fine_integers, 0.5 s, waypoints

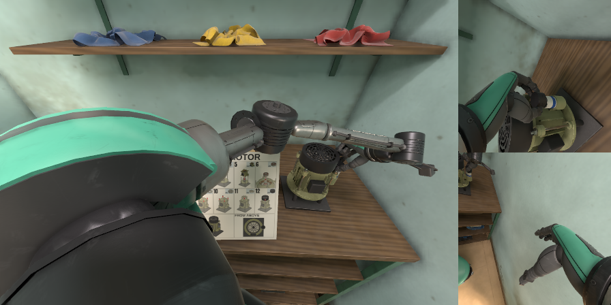R 260 -376 481, 0 0 -100, 99 14 0, 96, tips 15 -12 123, 21 106 124, 4 106 125, -13 107 122, -28 104 102. L 618 219 173, -19 37 -91, -82 -58 -6, 28, tips 13 -25 124, 24 -68 126, 6 -66 124, -11 -43 55, -23 -42 50. Base. Head 57 39. Camera 51 72 585, 42 65 -63, 84 -55 -1
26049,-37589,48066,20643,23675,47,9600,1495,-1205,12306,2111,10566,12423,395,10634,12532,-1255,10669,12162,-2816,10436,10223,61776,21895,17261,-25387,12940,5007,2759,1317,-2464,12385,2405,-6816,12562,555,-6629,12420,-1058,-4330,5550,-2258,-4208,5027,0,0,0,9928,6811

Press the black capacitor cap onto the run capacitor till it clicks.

25915,-37628,48091,20638,23667,61,9600,1492,-1200,12307,2112,10562,12425,393,10631,12533,-1256,10666,12164,-2816,10434,10224,61677,21988,18052,-25449,12943,4929,1259,1736,-5526,11294,2141,-5035,11978,551,-5493,11993,-1066,-4265,5572,-2214,-4180,5099,-10,0,1,9915,6810
